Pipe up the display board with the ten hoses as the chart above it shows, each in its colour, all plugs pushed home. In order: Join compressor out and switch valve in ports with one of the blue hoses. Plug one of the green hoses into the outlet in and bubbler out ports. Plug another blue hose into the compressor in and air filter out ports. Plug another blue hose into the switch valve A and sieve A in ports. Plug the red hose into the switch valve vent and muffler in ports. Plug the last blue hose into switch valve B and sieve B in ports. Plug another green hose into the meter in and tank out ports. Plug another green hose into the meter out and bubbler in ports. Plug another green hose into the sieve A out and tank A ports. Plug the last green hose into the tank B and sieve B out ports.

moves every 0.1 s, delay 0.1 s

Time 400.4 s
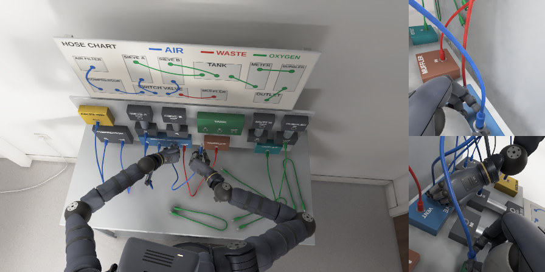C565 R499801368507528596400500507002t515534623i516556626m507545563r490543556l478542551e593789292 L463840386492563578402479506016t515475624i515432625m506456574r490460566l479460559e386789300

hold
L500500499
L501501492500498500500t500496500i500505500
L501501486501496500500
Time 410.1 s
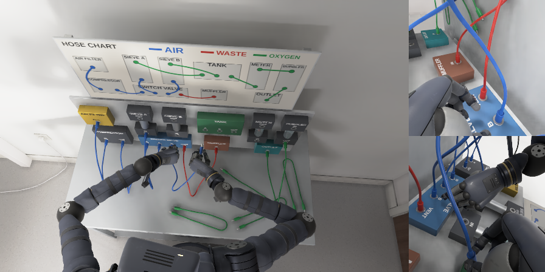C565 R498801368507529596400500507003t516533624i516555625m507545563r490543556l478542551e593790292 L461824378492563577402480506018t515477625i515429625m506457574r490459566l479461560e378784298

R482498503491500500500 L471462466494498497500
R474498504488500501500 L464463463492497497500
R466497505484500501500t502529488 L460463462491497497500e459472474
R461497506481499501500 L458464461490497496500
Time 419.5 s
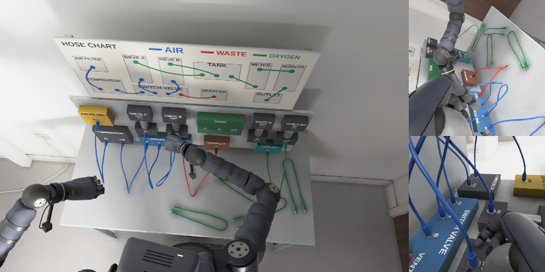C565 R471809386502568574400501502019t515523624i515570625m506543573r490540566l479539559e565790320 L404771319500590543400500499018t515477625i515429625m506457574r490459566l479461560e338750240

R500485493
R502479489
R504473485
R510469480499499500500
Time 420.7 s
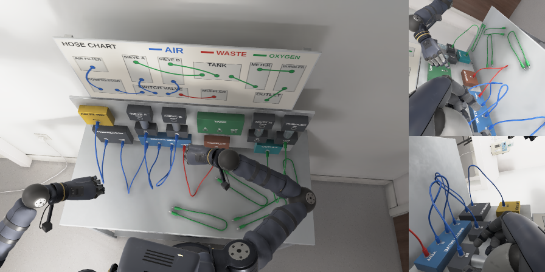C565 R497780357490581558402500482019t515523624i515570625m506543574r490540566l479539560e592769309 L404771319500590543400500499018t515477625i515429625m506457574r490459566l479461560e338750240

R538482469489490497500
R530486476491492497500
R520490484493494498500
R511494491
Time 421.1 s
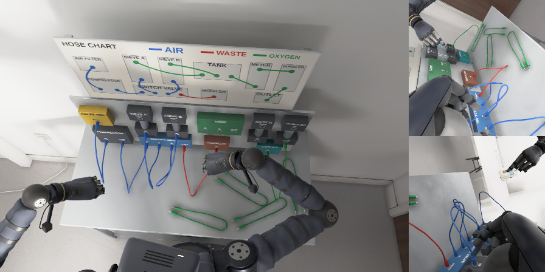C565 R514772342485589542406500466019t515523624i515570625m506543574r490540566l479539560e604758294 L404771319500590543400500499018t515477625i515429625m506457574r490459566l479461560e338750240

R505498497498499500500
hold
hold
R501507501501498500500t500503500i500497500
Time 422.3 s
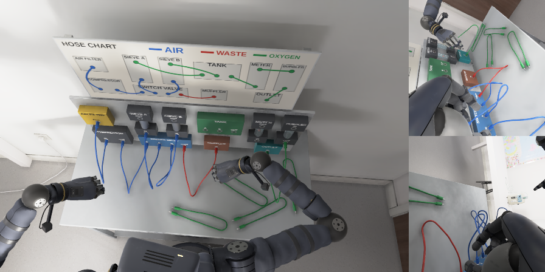C565 R519801345469585543418500443010t515529623i516565625m506544574r490540566l479539559e608760286 L404771319500590543400500499018t515477625i515429625m506457574r490459566l479461560e338750240

R508559510507486505500
R509560509506486505500
R509558510505486505500
R508552509505487504500
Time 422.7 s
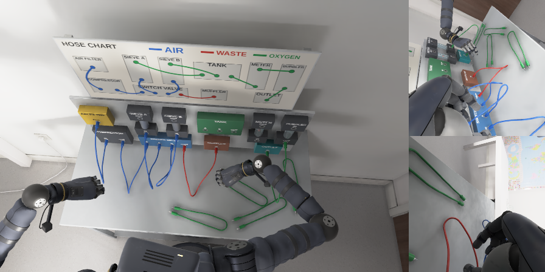C565 R523830350452577542434499425015t515526624i515567625m506544574r490540566l479539560e602776288 L404771319500590543400500499018t515477625i515429625m506457574r490459566l479461560e338749240

R506544508504489503500
R504531506503492502500e487518508
R502520503502495502500e492510506
R502509502
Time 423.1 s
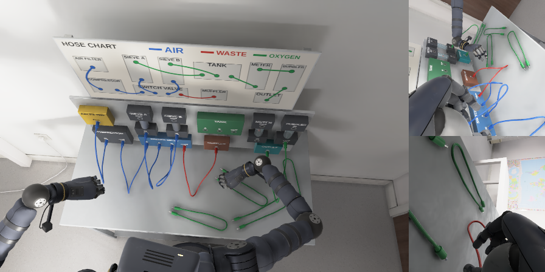C565 R525846353442572538445500416015t515526624i515567625m506544574r490540566l479539560e596785291 L404771320500590543400500499018t515477625i515429625m506457574r490459566l479461560e338749240

R501503500
hold
hold
R499505500
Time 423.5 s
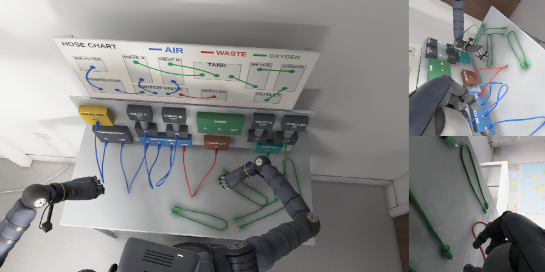C565 R525848353442572537446500416015t515526624i515567625m506544574r490540566l479539560e596785291 L404771319500590543400500499018t515477625i515429625m506457574r490459566l479461560e338750240

R498511501
R497518501
R498523502
R498522501500501500500
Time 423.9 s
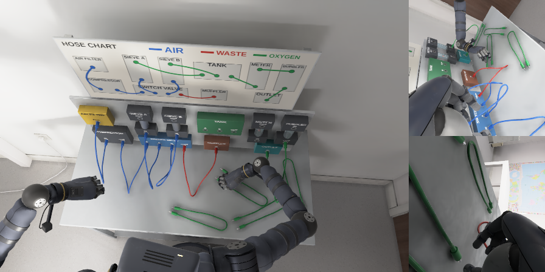C565 R524854353442572537446500416015t515526624i515567625m506544574r490540566l479539560e594788292 L404771319500590543400500499018t515477625i515429625m506457574r490459566l479461560e338750240

R499517501
R500511500
R500506500
R500503500
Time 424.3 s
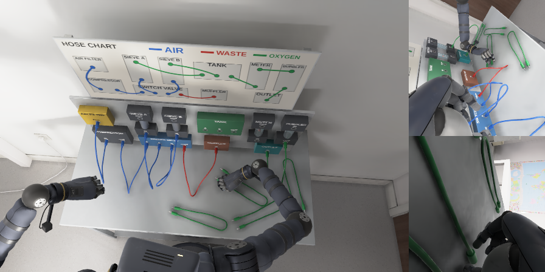C565 R524860354442572538445500416015t515526624i515567625m506544574r490540566l479539560e591792292 L404771319500590543400500499018t515477625i515429625m506457574r490459566l479461560e338750240

hold
Ri500500501
hold
Rt501505500i500498500
R499502500i500495500
R499503500t500505500
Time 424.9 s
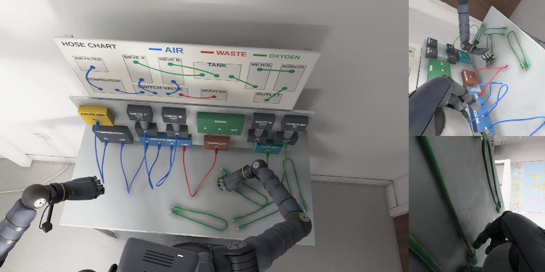C565 R524861354442572538445500416011t514529624i515566626m506544574r490540566l479539560e591792292 L404771319500590543400500499018t515477625i515429625m506457574r490459566l479461560e338750240

Rt501505500i501495500
R500503500500500499500i501493500
Rt501504500
Rt500505500i501492499
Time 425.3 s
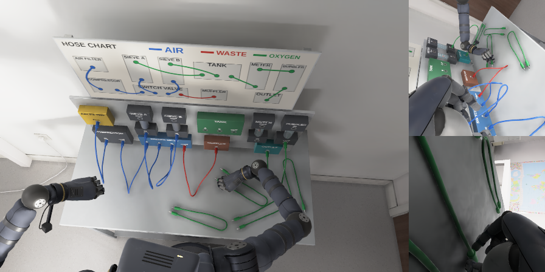C565 R524860353442572538446500416004t515534624i515562627m506544574r490540566l479539560e591792292 L404771319500590543400500499018t515477625i515429625m506457574r490459566l479461560e338749240

R501504502i501491499
R501503502t500501500i501493499
R501500502t502511496i503483494m500500499r500500499l500500499
R501495502t503523490i505473488m500500497r500500497l501500497
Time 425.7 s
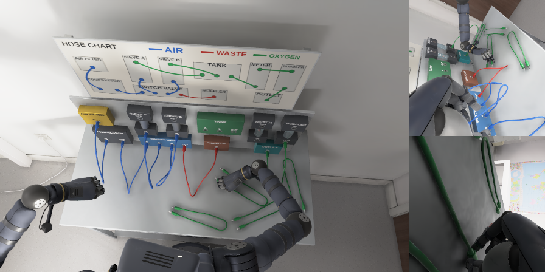C565 R524860353442572538446500416002t515535625i515559627m506544574r490540566l478539559e591792292 L404771319500590543400500499018t515477625i515429625m506457574r490459566l479461560e338750240

R500486501t504531485i506468484
R500476500t503525490i504477490m500500497r500500497l501501497
R500464499501500501500t502516494i502485494m500500497r500500497e513481499
R499455500t502515495i502486495m500500497r500500497l500500498
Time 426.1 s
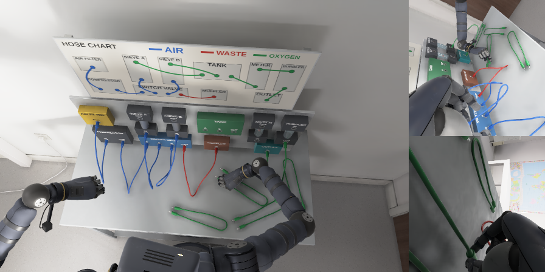C565 R524853354442572538445501416000t515535624i516558626m506544570r490540562l479540556e593790292 L404771320500590543400500499018t515477625i515429625m506457574r490459566l479461560e338750240

R496447500501500502500m500500497r500500497l500500498
R493441500502501504500m500500497l500500498
R488435499503503505500t501516494i502483493m500500497r500501497l500501498
R483433498503504505500t502519493i503480492m500500497l500501498e512474497
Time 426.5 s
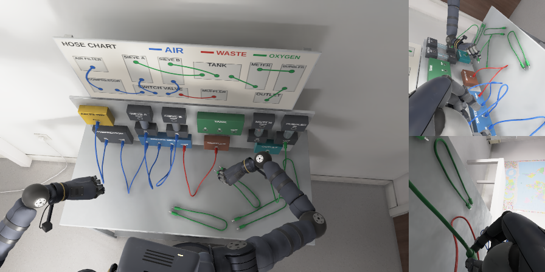C565 R522829354440569541444501417001t515536624i516558626m507544567r490540559l479540553e599780290 L404771320500590543400500499018t515477625i515429625m506457574r490459566l479461560e338750240

R478431498504504505500t502522491i504478490m500500497e509476500
R475431498504505506500t503525489i505475489m500501498r499501499l500501499e506480501
R475432498504505506500t504528487i504472486e503486503
R475432498504505506500t505530486i503470484m500501499r500501499l500501499e500489507
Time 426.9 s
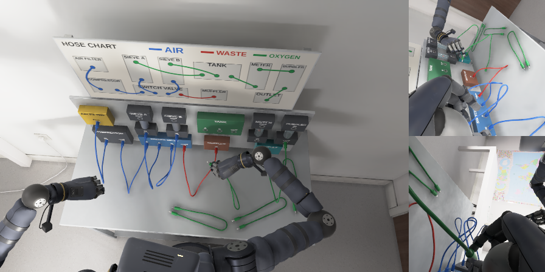C565 R511795353439561550438501422000t515536624i516558626m507545563r490542557l478541551e604768290 L404771319500590543400500499018t515477625i515429625m506457574r490459566l479461560e338749240

R475431498505505506500i506470485r500501499e497490512
R475431498505505506500
R474432498505505506500r500501500
R474431498505505506500
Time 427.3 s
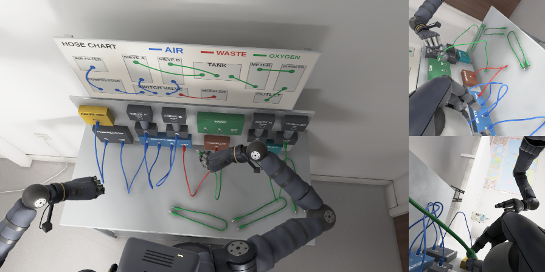C565 R500765352438552559432501427000t515536624i516558626m507545562r490542556l478542551e601765297 L404771319500590543400500499018t515477625i515429625m506457574r490459566l479461560e338750240

R474431498505505506500e482489532
R474431498505505506500e479483535
R475431498505506505500
R475431498505506505500
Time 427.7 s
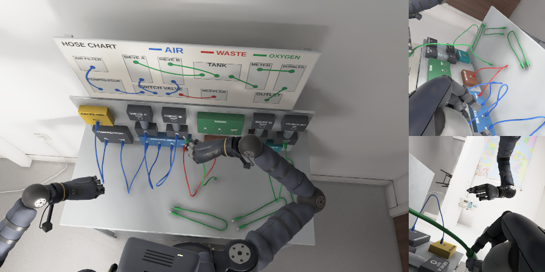C565 R489735352440543567426501433000t515536624i516558626m507545562r490543556l478542551e592758313 L404771319500590543400500499018t515477625i515429625m506457574r490459566l479461560e338750240

R474431498505505505500
R474431498506505505500e468461530 Le500501500
R474431498506506505500e468456524
R475431497506506505500e466453519
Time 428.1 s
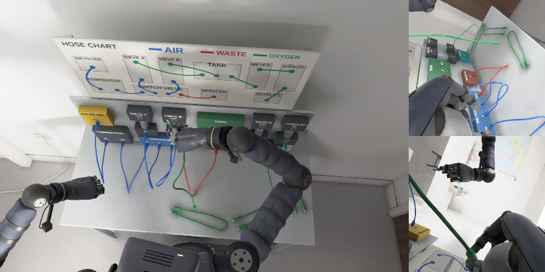C565 R478705352443534575420501439000t515536624i516558626m507545562r490543556l478542551e577742326 L404771320500591543400500499018t515477625i515429625m506457574r490459566l479461560e338750240

R475432497506505504500e464452514
R475433497506505504500e464452508 Le501497499
R477439498506505504500
R481448498506505504500
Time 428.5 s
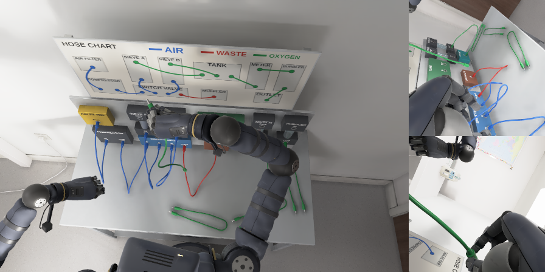C565 R467676351447525581416501445000t515536624i516558626m507545562r490543556l478542551e562721330 L404771319500590543400500499018t515477625i515429625m506457574r490459566l479461560e338749240

R487463499
R492476499503502502500
R497489500
Rt504524490i504477490r500501499
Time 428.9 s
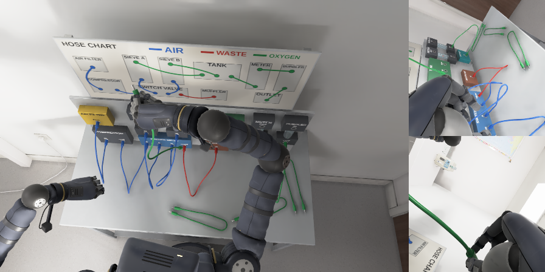C565 R463664350450520584414501449000t515536624i516558626m507545562r490543556l478542551e555713329 L404771319500590543400500499018t515477625i515429625m506457574r490459566l479461560e338749240

Rt503516495i502485495
Rt503515495i502486495
R500499499
Rt502514495
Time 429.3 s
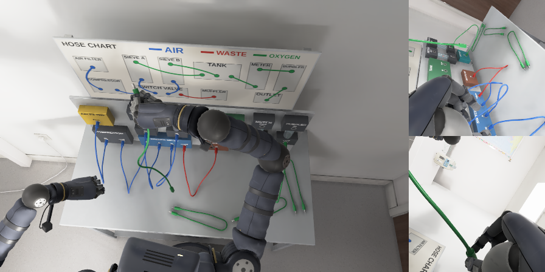C565 R463664350450519584414501449001t517536624i516559626m507545562r490544555l478542551e555714329 L404771319500590543400500499018t515477625i515429625m506457574r490459566l479461560e338749240

hold
hold
hold
hold
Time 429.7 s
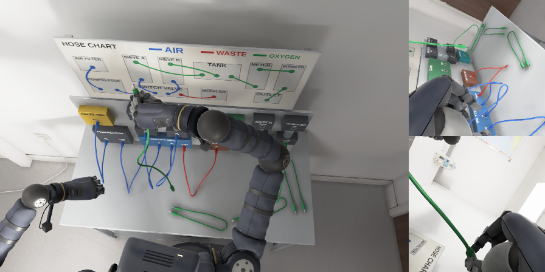C565 R463664350450519584414501449001t517536624i516559626m507545562r490544555l478542551e555713329 L404771319500590543400500499018t515477625i515429625m506457574r490459566l479461560e338749240

R500500500
hold
hold
hold
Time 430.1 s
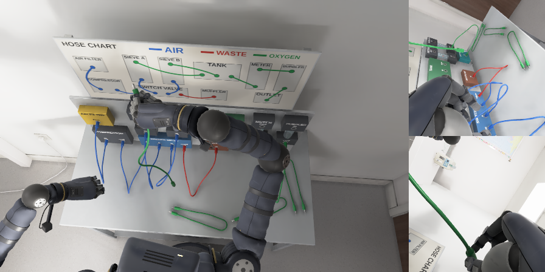C565 R463664350450519584414501449001t517536624i516559626m507545562r490544555l478542551e555713329 L404771319500590543400500499018t515477625i515429625m506457574r490459566l479461560e338749240

hold
hold
hold
Rt500514495
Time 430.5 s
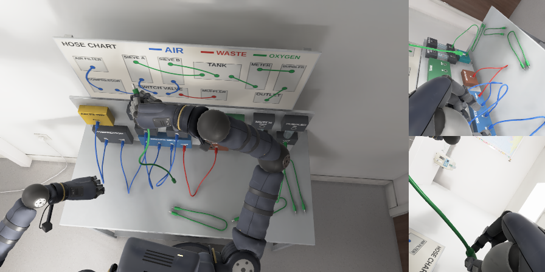C565 R463664350450519584414501449001t517536624i516559626m507545562r490544555l478542551e555713329 L404771319500590543400500499018t515477625i515429625m506457574r490459566l479461560e338749240

hold
B500500494
B500500481
B500500464
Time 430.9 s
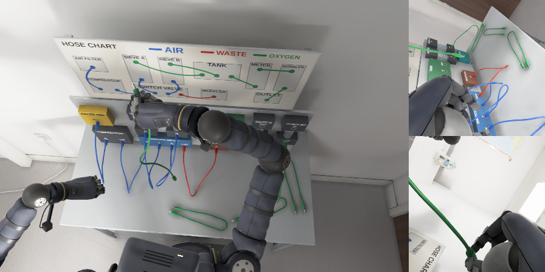C565 R465664351452519585413501450001t516536624i516559626m507545562r490544555l478542551e557713328 L406771321501590543400500501018t515477625i515430625m506457574r490459566l479461560e338749243

R503500501 L503500501 B500500449
R505500501 B500500439
B500500433
L501499500 B500500432
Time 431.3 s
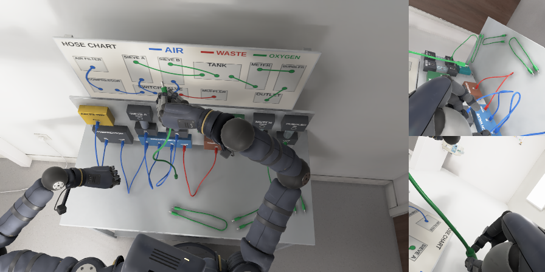C565 R487664352467519592406501466001t516536624i516559626m507545562r490544555l478542551e573714313 L423771332508590542402500518018t515477625i515429625m506457574r490459566l479461560e342749267

B500500436
B500500445
B500500458
B500500473
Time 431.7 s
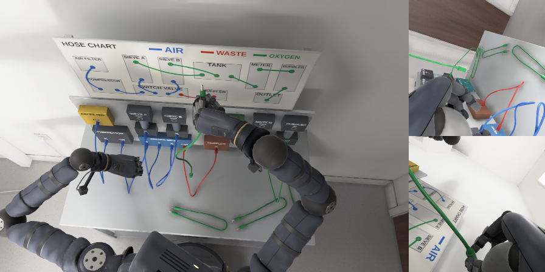C565 R507664348483519597402500482001t516536624i516559626m507545562r490544555l478542551e585714296 L441771340515591540406500534018t515477625i515429625m506457574r490459566l479461560e350749290

R498500500 L498500500
R497500500 L497500499
hold
R498499500
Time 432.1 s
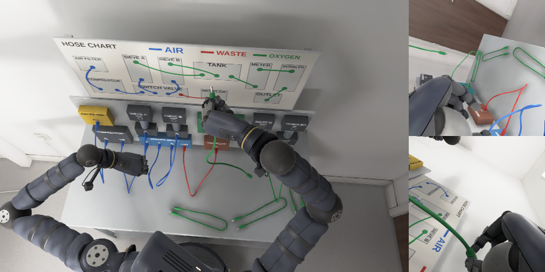C565 R509664348485519597401501484001t516536624i516559626m507545562r490544555l478542551e587714294 L443771341516590540407500536018t515477625i515429625m506457574r490459566l479461560e351749292

hold
hold
hold
hold
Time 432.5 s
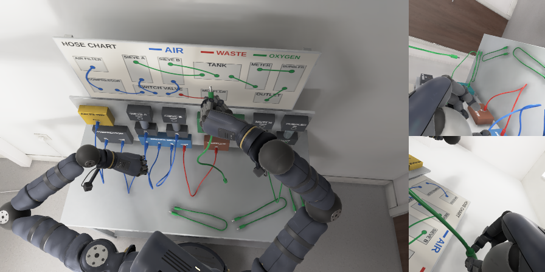C565 R509664348484519597401501484001t516536624i516559626m507545562r490544555l478542551e586713294 L443771341515590540407500536018t515477625i515429625m506457574r490459566l479461560e351749292

hold
hold
hold
hold
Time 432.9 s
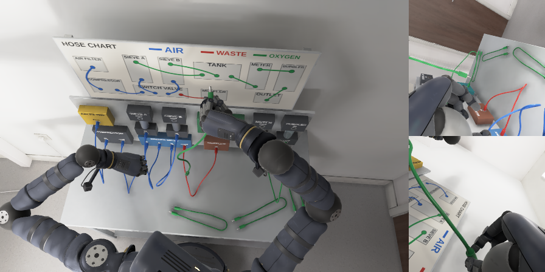C565 R508664348484519597401501484001t516536624i516559626m507545562r490544555l478542551e586713294 L443771341516590540407500536018t515477625i515429625m506457574r490459566l479461560e351749292

hold
hold
hold
hold
